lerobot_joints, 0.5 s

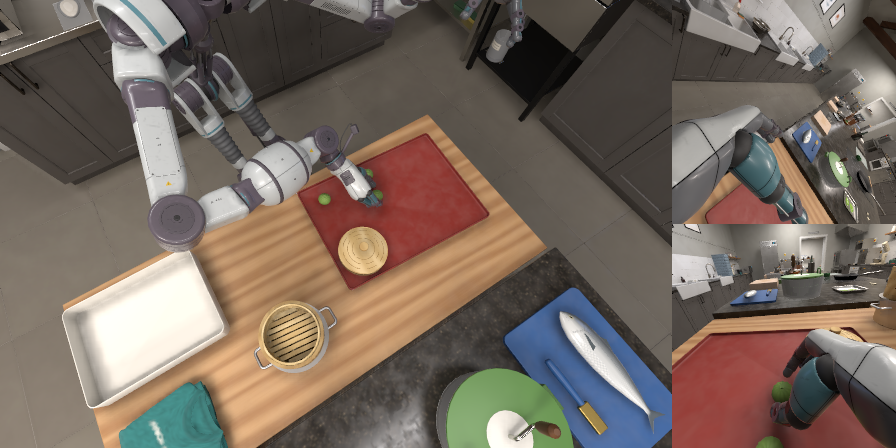R joints 99 41 -100 122 18 -80 144, 701 -33 33, 39 44 -81, 78 -62 4, 31, tips 22 22 153, 22 93 155, 8 54 93. L joints 66 43 3 110 69 -82 87, 752 321 430, 31 -90 -32, -87 -40 29, 119, tips 21 14 152, 30 -130 154, 6 -130 154. Torso joints 470. Base. Camera 897 -517 996, -23 31 -92, 81 59 0
{"right_j1.pos": 99.2, "right_j2.pos": 40.8, "right_j3.pos": -100.1, "right_j4.pos": 121.7, "right_j5.pos": 17.7, "right_j6.pos": -80.1, "right_j7.pos": 143.9, "right_grip.pos": 26, "right_thumb_x.pos": 21.5, "right_thumb_y.pos": 22.3, "right_thumb_z.pos": 152.7, "right_index_x.pos": 21.9, "right_index_y.pos": 92.8, "right_index_z.pos": 154.6, "right_middle_x.pos": 8.5, "right_middle_y.pos": 54.3, "right_middle_z.pos": 93.1, "left_j1.pos": 65.6, "left_j2.pos": 43.4, "left_j3.pos": 2.6, "left_j4.pos": 109.8, "left_j5.pos": 69.5, "left_j6.pos": -82.0, "left_j7.pos": 86.9, "left_grip.pos": 100, "left_thumb_x.pos": 21.4, "left_thumb_y.pos": 13.5, "left_thumb_z.pos": 151.9, "left_index_x.pos": 29.9, "left_index_y.pos": -129.6, "left_index_z.pos": 153.6, "left_middle_x.pos": 5.8, "left_middle_y.pos": -130.1, "left_middle_z.pos": 154.5, "t1.pos": 470.5, "forward.pos": 0.0, "left.pos": 0.0, "turn_left.pos": 0.0}

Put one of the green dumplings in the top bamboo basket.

{"right_j1.pos": 98.7, "right_j2.pos": 40.4, "right_j3.pos": -100.4, "right_j4.pos": 121.0, "right_j5.pos": 17.1, "right_j6.pos": -79.8, "right_j7.pos": 144.3, "right_grip.pos": 19, "right_thumb_x.pos": 21.5, "right_thumb_y.pos": 30.0, "right_thumb_z.pos": 152.7, "right_index_x.pos": 22.4, "right_index_y.pos": 86.2, "right_index_z.pos": 154.6, "right_middle_x.pos": 8.2, "right_middle_y.pos": 54.3, "right_middle_z.pos": 93.4, "left_j1.pos": 65.6, "left_j2.pos": 43.4, "left_j3.pos": 2.6, "left_j4.pos": 109.8, "left_j5.pos": 69.5, "left_j6.pos": -82.0, "left_j7.pos": 86.9, "left_grip.pos": 100, "left_thumb_x.pos": 21.3, "left_thumb_y.pos": 13.5, "left_thumb_z.pos": 151.9, "left_index_x.pos": 29.9, "left_index_y.pos": -129.5, "left_index_z.pos": 153.6, "left_middle_x.pos": 5.8, "left_middle_y.pos": -130.1, "left_middle_z.pos": 154.5, "t1.pos": 470.5, "forward.pos": -0.1, "left.pos": -0.1, "turn_left.pos": 0.0}
